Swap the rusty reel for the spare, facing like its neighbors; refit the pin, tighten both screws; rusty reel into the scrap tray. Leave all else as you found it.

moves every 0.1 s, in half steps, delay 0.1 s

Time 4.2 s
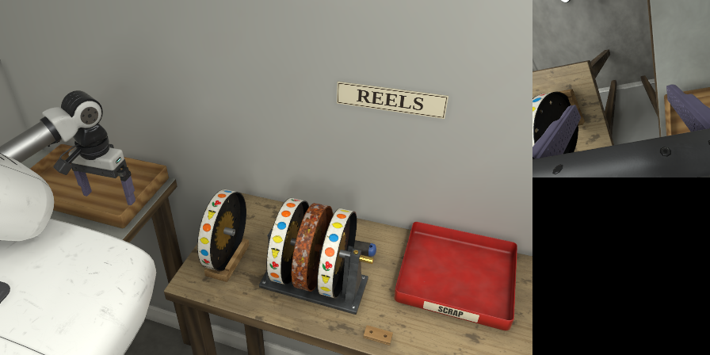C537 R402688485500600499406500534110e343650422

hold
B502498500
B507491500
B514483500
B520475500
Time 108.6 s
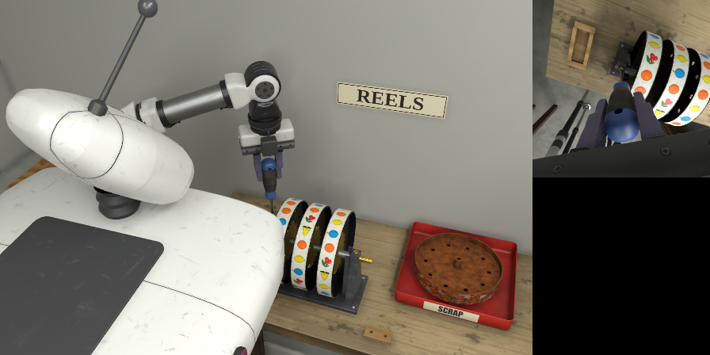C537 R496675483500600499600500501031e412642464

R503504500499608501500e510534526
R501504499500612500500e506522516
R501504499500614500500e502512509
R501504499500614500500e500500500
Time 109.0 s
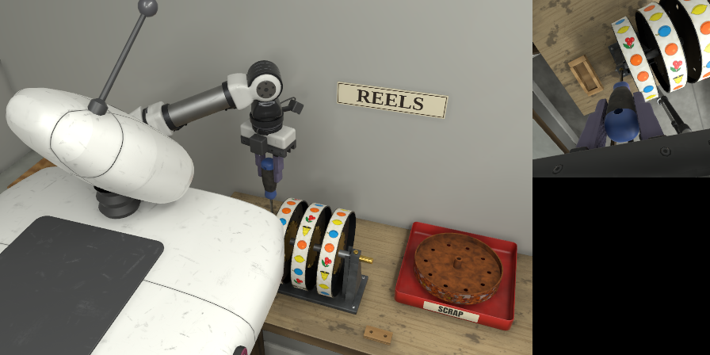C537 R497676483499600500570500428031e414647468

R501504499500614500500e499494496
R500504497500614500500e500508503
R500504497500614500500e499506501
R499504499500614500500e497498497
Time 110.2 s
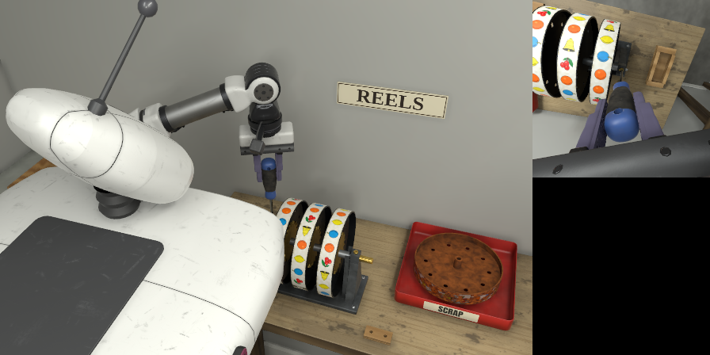C537 R496676481500600501401500516031e412647467

R499504501500572500500
R499504501500544500500
R500504500
hold
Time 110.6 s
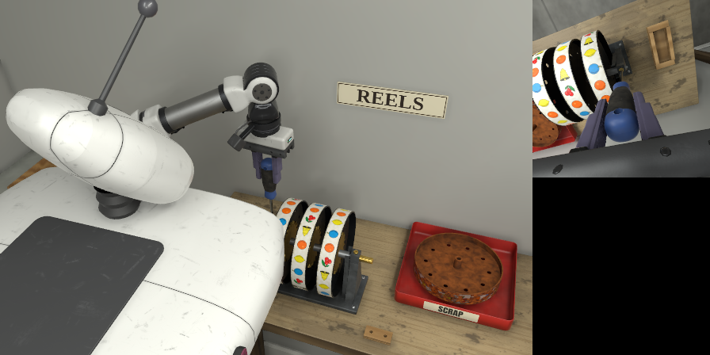C537 R496676482501600501411500546031e412649468

hold
R500504500500496500504
R500500500500490500500
R500486500500492500500
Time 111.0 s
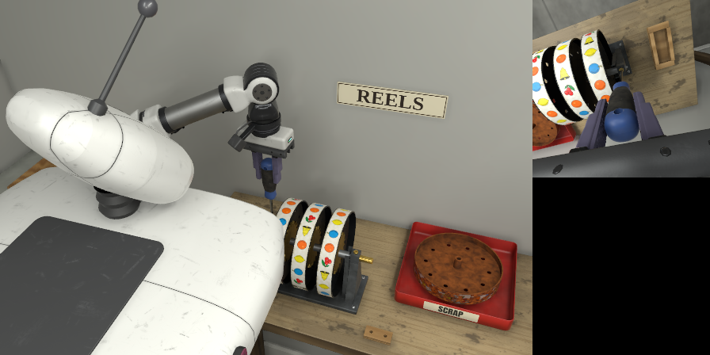C537 R496676482500600501410500543031e412649467

R501470501500494500500
R507476510503488503500e514470495
R515494522504480507500
R521512535508468512500
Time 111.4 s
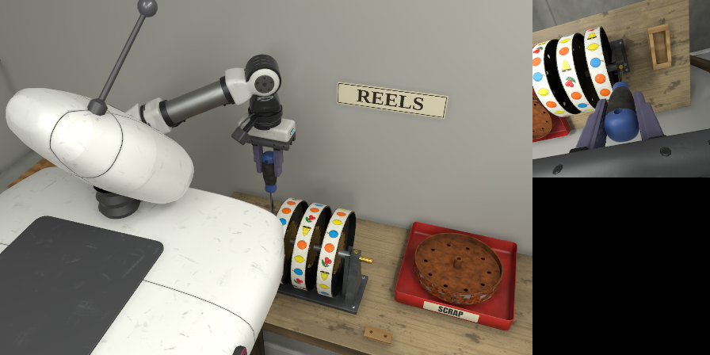C537 R497672484498600502406497534031e415643467

R529526546512456516500
R540538558515444519500
R548548567520434522500
R558556569526426522500e605498537
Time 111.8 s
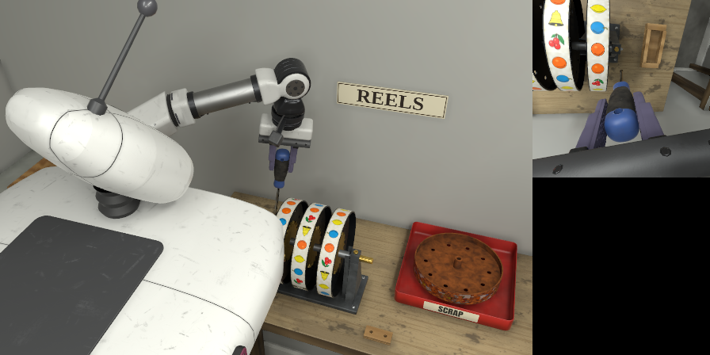C537 R505680496481598508402481494031e430636470

R568564562530420521500e620514542
R576574550532418520500e629516534
R578578537535418517500e631522524
R577584524539420513500
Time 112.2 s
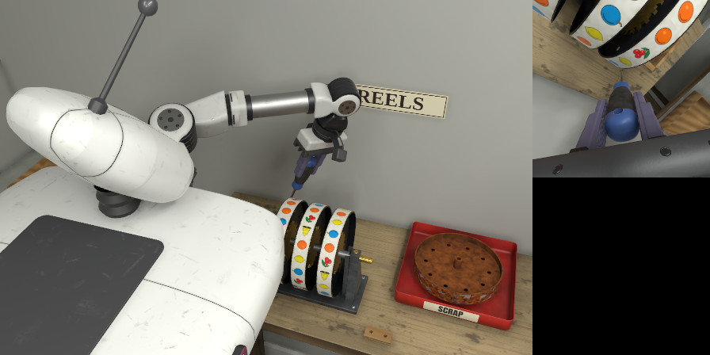C537 R520695507459591512428476435031e457639477

R573586517539426510500
R560582512534440507500e599536504
R545574508525454504500e574534500
R525564504515474502500
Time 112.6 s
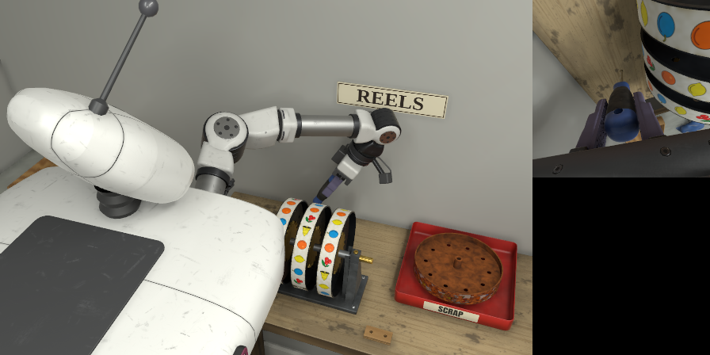C537 R533712510448584512466492406031e478647478

R511554500504490499500
R519542497496498490500
R531534493491500484500
R541542489488500481500
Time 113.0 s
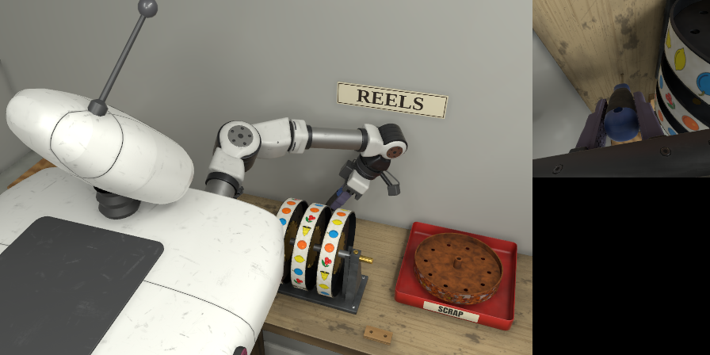C537 R538721509451587509470493405032e481653480

R544550486485498478500
R543554485485498478500
R540554485485498478500
R537556485487498477500
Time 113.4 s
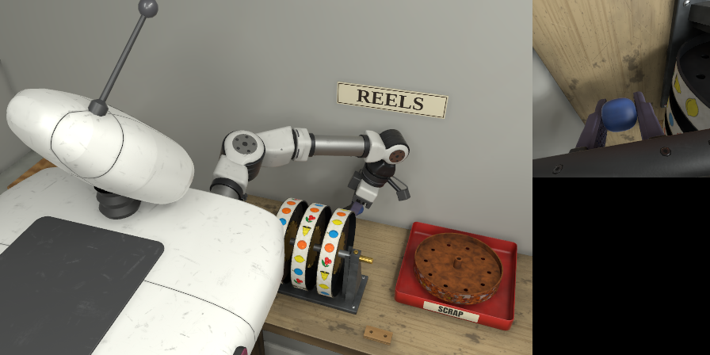C537 R548733506466594499470488405032e483661481

R533558486485496475500
R527562486485496478500
R522562485487496480500
R515552486488498481500
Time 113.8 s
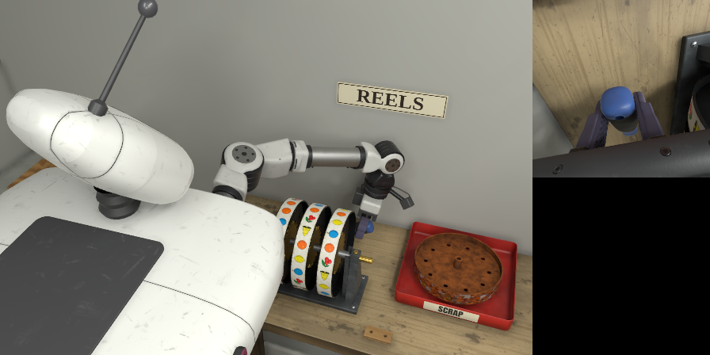C537 R553744503479597489471483406032e481670484

R509540489491498484500
R505528493493498490500
R503520494496500493510
R501510499
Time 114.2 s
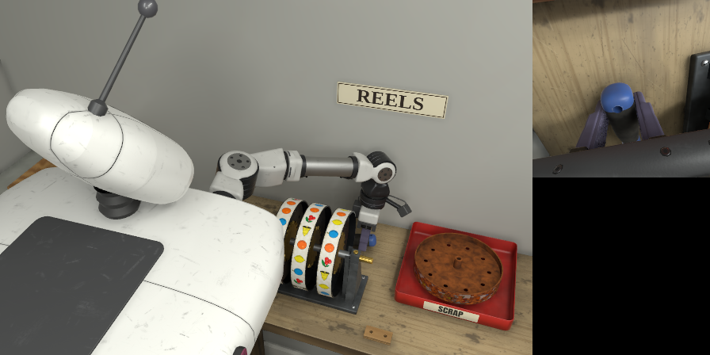C537 R554751501487598484471481406032e478675485

R500504500
hold
hold
hold
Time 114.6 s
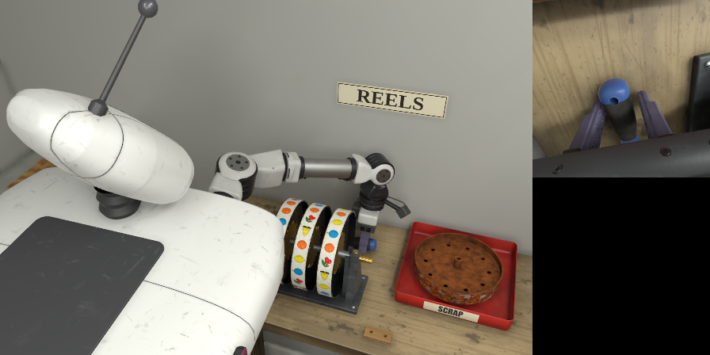C537 R554751501488598484470481406042e477675485

hold
hold
hold
hold
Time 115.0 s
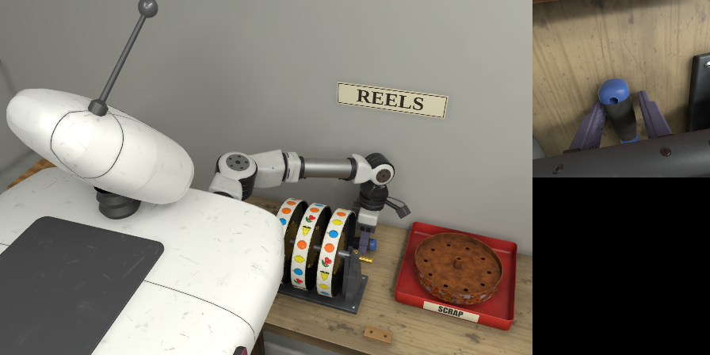C537 R554751501488598484470481406042e477675485

R503478503
R505452506
R505428506
R503414506501500499500
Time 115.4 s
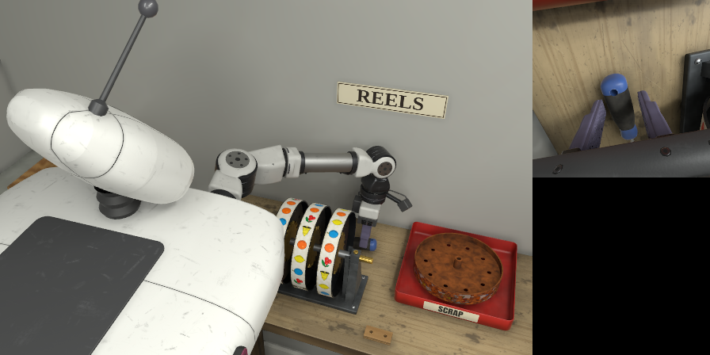C537 R555742502488598484470481406042e478671485

R497398500502500496500
R492386494502502496500
R486380485504502496500
R482380481507500496540
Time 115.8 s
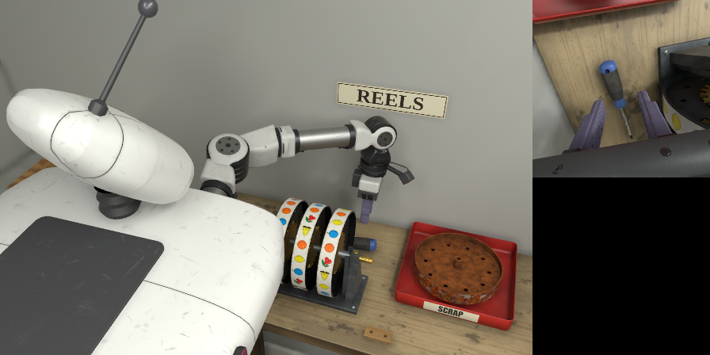C537 R554719501491599487469484406042e473659483

R483384478509500495540
R483392478510500493540
R484406480512498492540
R487420482510498491540e468472492
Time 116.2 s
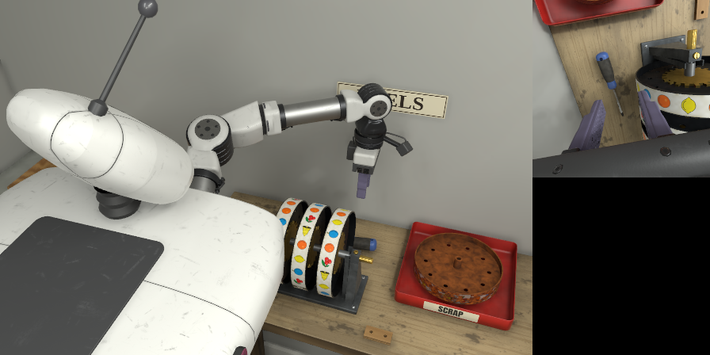C537 R550695497496600495469494405057e465645479

R491436487509498492533e478486496
R492452491507500496500
R496474496504500499500
R499492499
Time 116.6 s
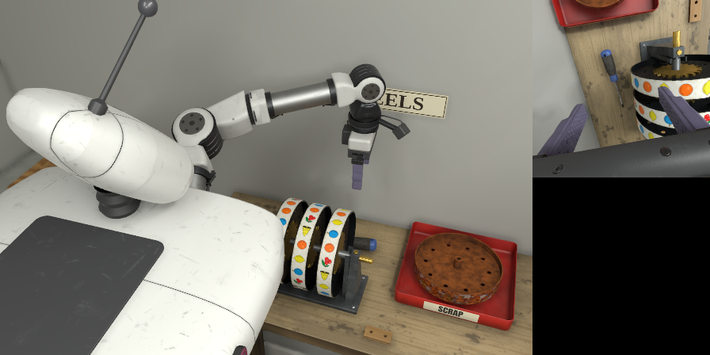C537 R548684494500600500469500405090e461642478

hold
hold
hold
hold
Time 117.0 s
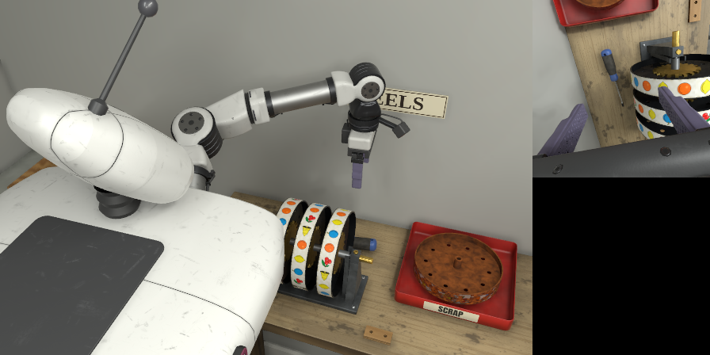C537 R548685494500600500469500405090e462642478

hold
hold
hold
hold
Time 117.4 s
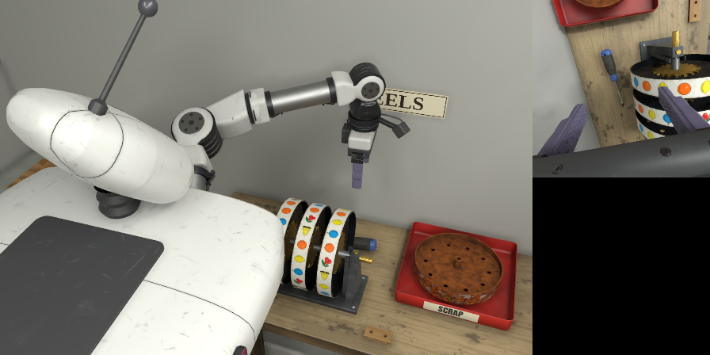C537 R548685494500600500469500405090e462642478

hold
hold
hold
hold
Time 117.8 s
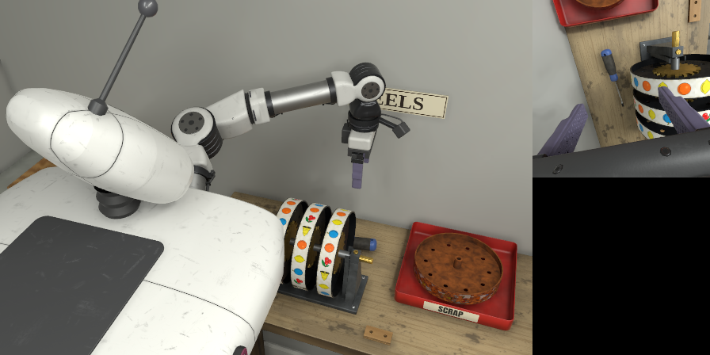C537 R548685494500600500469500405090e462642478

done
